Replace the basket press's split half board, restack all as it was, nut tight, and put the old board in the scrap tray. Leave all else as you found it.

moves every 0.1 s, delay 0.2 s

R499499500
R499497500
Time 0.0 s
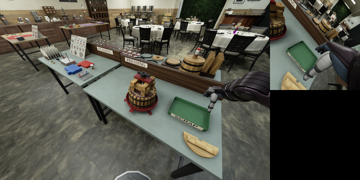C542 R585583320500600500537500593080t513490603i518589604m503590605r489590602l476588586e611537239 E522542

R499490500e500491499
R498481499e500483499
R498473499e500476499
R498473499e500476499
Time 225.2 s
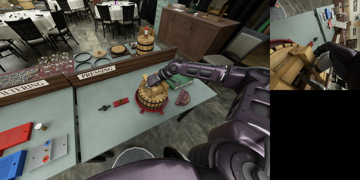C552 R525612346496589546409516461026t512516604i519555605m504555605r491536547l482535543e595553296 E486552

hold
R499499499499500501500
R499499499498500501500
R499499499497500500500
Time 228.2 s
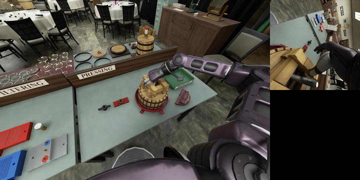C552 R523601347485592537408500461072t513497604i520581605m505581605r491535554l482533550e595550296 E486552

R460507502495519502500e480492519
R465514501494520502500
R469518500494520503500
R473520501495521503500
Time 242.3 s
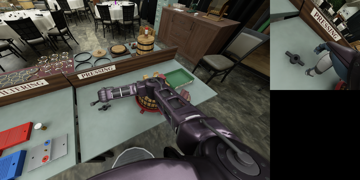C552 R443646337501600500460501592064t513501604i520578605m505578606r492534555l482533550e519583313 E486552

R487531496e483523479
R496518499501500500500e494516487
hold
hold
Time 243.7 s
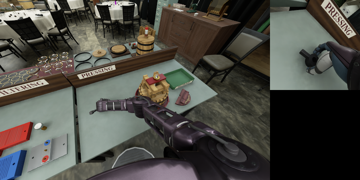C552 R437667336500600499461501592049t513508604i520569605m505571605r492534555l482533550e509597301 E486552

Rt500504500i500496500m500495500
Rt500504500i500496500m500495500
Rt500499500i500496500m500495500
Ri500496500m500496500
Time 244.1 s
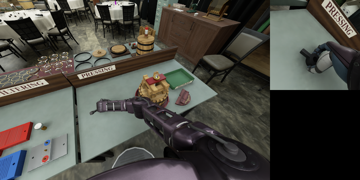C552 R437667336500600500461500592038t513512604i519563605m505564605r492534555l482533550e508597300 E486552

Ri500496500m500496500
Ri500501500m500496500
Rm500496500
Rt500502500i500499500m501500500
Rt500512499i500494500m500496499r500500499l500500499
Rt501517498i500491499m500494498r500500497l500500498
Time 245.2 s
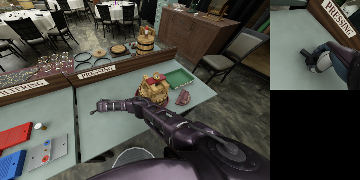C552 R437667336500600500461500592032t512514604i520559606m505559605r492534552l482533547e508597300 E486552

R500480499r500500498l500500498
R505465501t502523494i498487497m499488496r500500498
R515453503t502526493i498486496m500487496r500500498l500500498
R526448505t503528492i498485496m500487495l500501498e537480527
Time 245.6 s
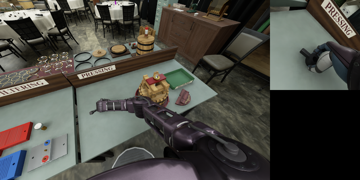C552 R438663336500600500461500592031t513514604i521558605m505558605r492534550l482534545e511596303 E486552

R534447507r499501498e543476527
R539451508e545476523
R542453509500499500500t502528492e546471522
R544455510e546460522
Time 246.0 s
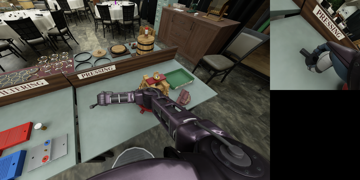C552 R445647338500600500461500592031t513514604i521558605m506558605r492534548l482534543e522590310 E486552

R546458510e545447521
R548459510e547449514
R549460510e548458506
R548460510499499499500e548467499
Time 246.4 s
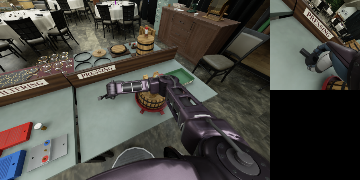C552 R464629342499600500461499592031t513514604i521558606m506558605r491535547l482535543e543571319 E486552

R547459510e546469495
R546456510e546470491
R545455509e546473487
R544454509500499500500e544473484
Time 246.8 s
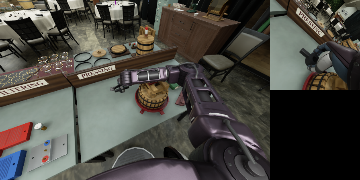C552 R480616346500600500460500592031t513514604i521558606m506558605r491535547l482535543e557563319 E486552

R544456509e541476482
R546458510
R548461509
R551466510
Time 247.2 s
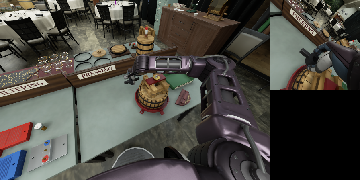C552 R497600350500600500459500591031t513514604i521558606m506558605r491535547l482535543e573553313 E486552

R554472511500499500500
R554483512
R553497511
R543510509t503528492i497485495m499487495r500501499
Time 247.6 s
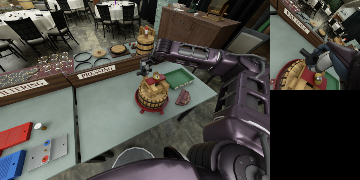C552 R518586355500600500458500591031t513514604i521558606m506558605r491535547l482535543e590548301 E486552

R527519505
R512518502
hold
R500502499
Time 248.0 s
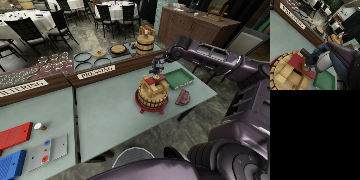C552 R533591358499600500458500591031t513514605i520558605m505557605r491535547l482535543e596551295 E486552

hold
hold
hold
hold
hold
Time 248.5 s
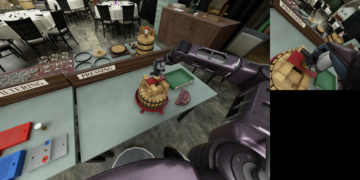C552 R534592358500600500458500591031t513514605i520558605m505557605r491536547l482535543e596551295 E486552

hold
hold
R498498499
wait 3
R500499499500499499500
R500501499500497499500
R500503500499496499500
R499505500499495499500
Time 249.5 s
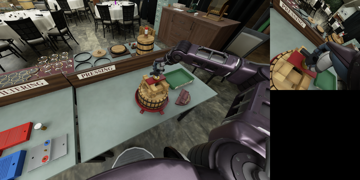C552 R534592358500600500457501590031t514514605i520558605m505557605r491536547l482535543e596551295 E486552

R499507500
R499509499t501528492m500488496r500501500
hold
R499502498
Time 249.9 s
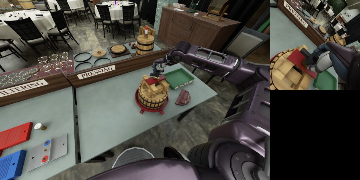C552 R534595359501600499453502588031t514514605i520558605m505557605r491536547l482535543e596552295 E486552

R499499498
hold
hold
R499500498501500499500t501515497i499492498m500494498
R499499498t500499500i500499500m500499500
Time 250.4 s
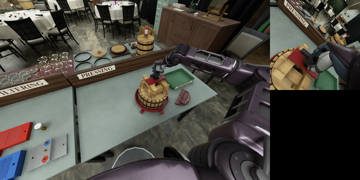C552 R534597359501600499453502588031t512514604i520558605m505558605r492536547l482535543e596552295 E486552

Rt500498500i500502500m500502500
R499499498500500499500t500496500i500504500m500504500
Rt500492499i500511499m500512499r500500501l500500501
Rt500489499i499516499m500517499r500500503l500499504
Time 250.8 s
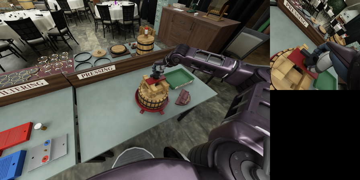C552 R534596359502600500453501588036t512512605i520561606m505560606r492536547l482535543e596552295 E486552

Rt500494500i500511500m500512500r500499503
Rt500498500i500505500m500505500r500498506
R499493499500500501500r500499503l501498503
R498483498499500501500t500502500i500499500m500499500r500500503
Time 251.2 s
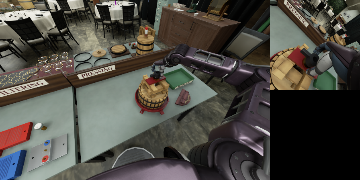C552 R534596359503600500453501588059t512503604i520575605m506575605r492536550l482534546e596552295 E486552

R496477491499501502500r500500502
R493478481500503501500l500500501
R492483475501505501500
R492488475501505501500r500500501
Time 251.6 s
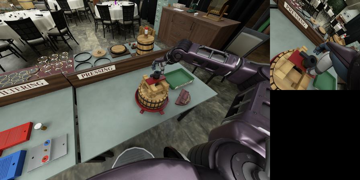C552 R533590356501600499454501589056t512505604i520574605m505574605r492535554l482532549e597550294 E486552

R494492482l500501501
Rr500499501
hold
hold
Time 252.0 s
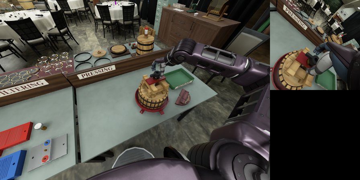C552 R531586349500600500458500591056t512505604i520574605m505574605r492534555l482533550e598549293 E486552

hold
hold
Rt507504501i500504500m500501500
Rt531521498i501517497m500510500r500498506l500500502
Rt546542486i502534488m499532496r498513534l499502518
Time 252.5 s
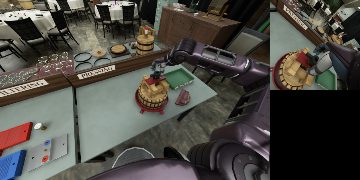C552 R531586349500600500458500591056t512505604i520574605m505574605r492534555l482533550e598549292 E486552

Rt540559470i502537481m499542489r495553545l492524536
Rt510563461i501526483m498542481r494581525l484561526
Rt490547468i500513489m499523487r495578494l486565506
Rt489524482i500506494m499510493l488546489
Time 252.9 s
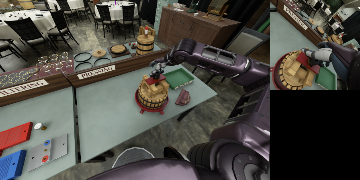C552 R531586349500600500458500591046t562551587i522609592m505609600r489559599l480542578e598549292 E486552

Rt492508495i498498503m500499501l497517489
Rt496493506i494477517m499477513r500492506l499501499
Rt492481511i491448523m499433509r503450517l503479511
Rt484469510i495433516m501419482r506419496l511445504
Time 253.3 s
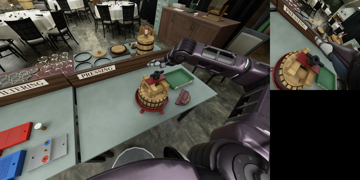C552 R531586349500600500458500591019t550584565i520612590m504620594r485619585l466599575e598549292 E486552

Rt474462500i498445504m502437460r506427467l515437479
Rt477469495i501468497r507460459l510455466
Rt484481495i500488497r504491473l506484470
Rt492491496i500495498m500499495r499499489l503499489
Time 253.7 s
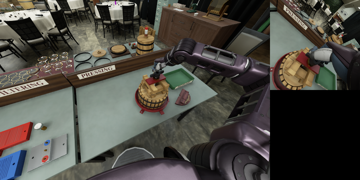C552 R531586349500600500458500591000t531552573i514548607m505539573r492537575l476538572e598549292 E486552

R499500499t497498498i500496499r500500494l501500496
R499506499t498498499l501501498
R499515499i500498500
R499521499i500501500l500500499
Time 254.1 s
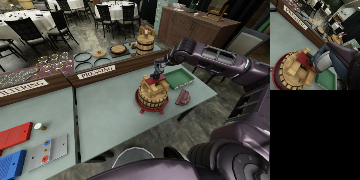C552 R531587349500600500458500591000t519539568i514540604m505536563r492533556l481532551e598550292 E486552

R498523500i500501500
R492517503e496502506
R484509507i500499500
R480501522
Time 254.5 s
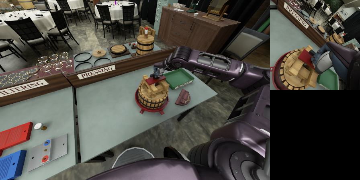C552 R530594349500600500458500591000t518538568i515540604m505536563r492533555l481532550e598552292 E486552

R482500538i500499500
R499500547i500502501
R520501544
R541500525i499504501
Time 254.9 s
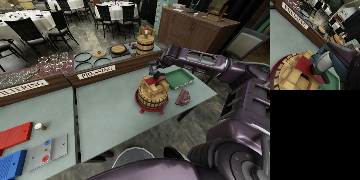C552 R525596361500600499458501591000t518537568i515538604m505536563r492533555l481532550e590552301 E486552

R551500502
R545499477
R529500457i499503501
R503500449i499504501
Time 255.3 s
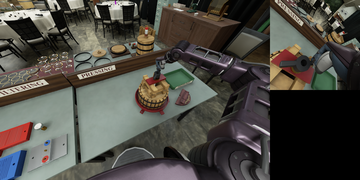C552 R541596365500600500458500591000t518537568i514540604m505536563r492533555l481532550e597553294 E486552

R479500451i499502501
R459500470e494498510
R448501493i500499500e479498530
R453501519
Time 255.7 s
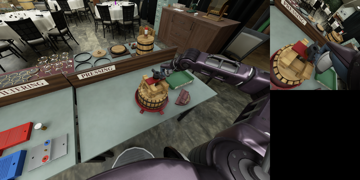C552 R537596349500600500458499591000t518537568i514543605m505536563r492533555l481532550e601552288 E486552

R465501539
R491500548i500499500
R516500547
R538500531
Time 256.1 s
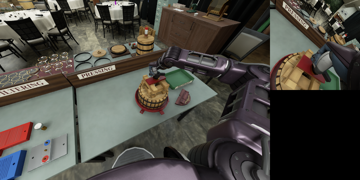C552 R524596357500600500458500591000t518537568i514540605m505536563r492533555l481532550e593552299 E486552

R550500510
R547500483
R535500462
R510500450
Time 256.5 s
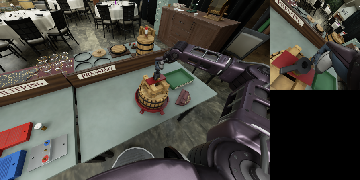C552 R540597366500600500458500591000t518537568i514541605m505536563r492533555l481532550e596553295 E486552

R485500449
R462500465e498498504
R449500486e482498526
R450501513i500498499
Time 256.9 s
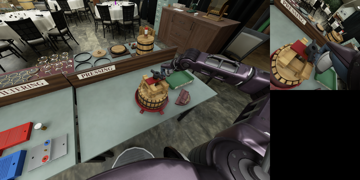C552 R540597350500600500458499591000t518537568i514542605m505536563r492533555l481532550e602553286 E486552

R461501535
R485501547i500499500
R510501549i500502501
R533500535
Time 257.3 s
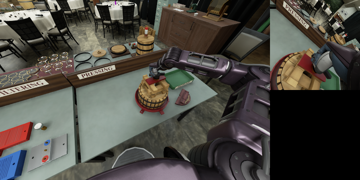C552 R524597358500600499458500591000t518537568i515538604m505536563r492533555l481532550e591552300 E486552

R548500516
R548500489
R539500466i499501500
R516500452
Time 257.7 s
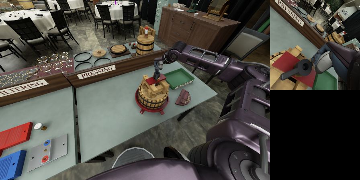C552 R539598366500600500458500591000t518537568i515540605m505536563r492533555l481532550e595553296 E486552

R492500448
R468500460i500499500
R452500479e487498520
R449500506i500498500
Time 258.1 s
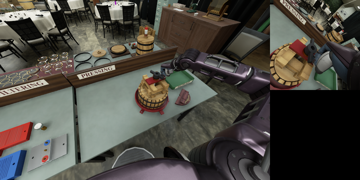C552 R539598350500600501458499591000t518537568i514542605m505536563r492533555l481532550e602553287 E486552

R456501530i500498499
R479501546
R502501551i500499500
R528500540
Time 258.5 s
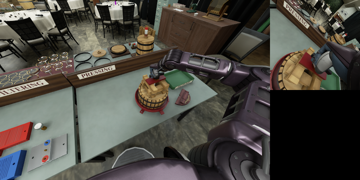C552 R525598355500600500458500591000t518537568i515538604m505536563r492533555l481532550e594553297 E486552

R545500522
R550500495i499503501
R544500471i499503501
R523500454i499503501
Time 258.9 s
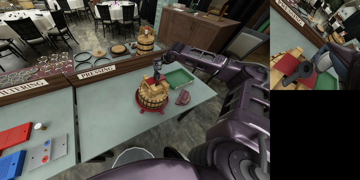C552 R538598367500600500458500591000t518537568i515539604m505536563r492533555l481532550e594553297 E486552

R499500447
R472500456
R454500473i500497499e490499515
R449500501e475499534
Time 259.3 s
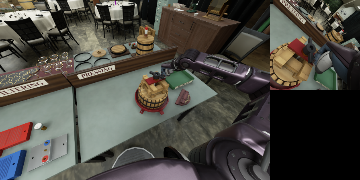C552 R540598351500600500458499591000t518537568i514543605m505536563r492533555l481532550e602553286 E486552

R455500525i500497499e468499540
R472500536
R489500533
R500500521i499503501
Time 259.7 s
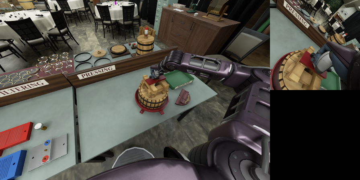C552 R526598354500600500458500591000t518537568i515538604m505536563r492533555l481532550e595553296 E486552

R502500511i499504501
Ri499506502
Ri498509503
Ri497513505
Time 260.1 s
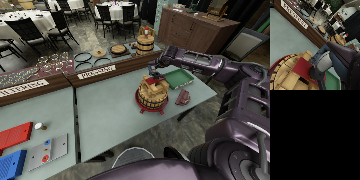C552 R524599361500600500458500591000t518537568i516531601m505536563r492533555l481532550e590553302 E486552

R503500504i497514505
R506500510i497514505
R508500514
R507501512
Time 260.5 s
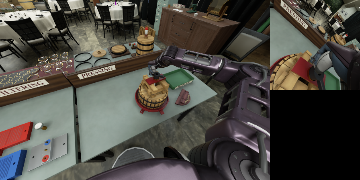C551 R525598361500600500458500591000t518537568i516532600m505536563r492533555l481532550e590553302 E486552

hold
Ri497513506
hold
Ri497512505
R502501499
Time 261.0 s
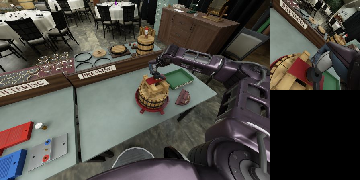C551 R526598364500600500458500591000t518537568i516531600m505536563r492533555l481532550e591553303 E486552

R498501491
R497499484i498511505
R497498481i499506503
R498491483i499502501
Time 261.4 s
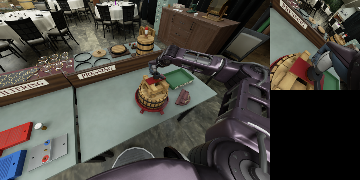C552 R525598360500600500458500591000t518537568i515541604m505536563r492533555l481532550e591553301 E486552

R499484488i500500501
R499479494i500499500
R500478497i500498500
R499484499
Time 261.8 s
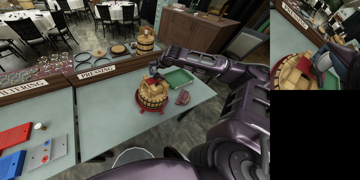C552 R525594356500600500458500591000t518537568i514543605m505536563r492533555l481532550e592552299 E486552

hold
hold
Ri500499500
hold
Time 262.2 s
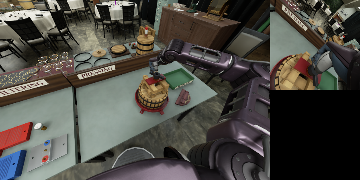C552 R525590355500600500458500591000t518537568i515540604m505536563r492533555l481532550e592550299 E486552

hold
hold
hold
R500500499
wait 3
Ri500502500
Rt499500510i499511503m500500505
Rt498491526i498526504m499503521
Rt496470536i503541502m499529539l501500500
